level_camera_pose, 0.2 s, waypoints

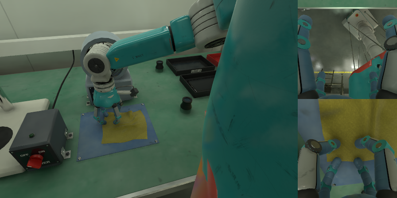R -134 393 400, -1 100 0, -67 -1 -74, 36, tips 0 -24 123, 25 0 123, 0 25 123, -24 0 123. L -224 -124 80, 0 100 0, 50 0 87, 126, tips 0 73 123, 73 0 123, 0 -73 123, -73 0 123. Camera 408, 0 61 79, 100 0 0
R467598350499600500433499426036t500500500i500500500m500500500r500500500 L444469270500600500550500587126t500500500i500500500m500500500r500500500

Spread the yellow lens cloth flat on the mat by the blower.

R462600350499600499435498424039t500499501i501500501m500501500r497500501
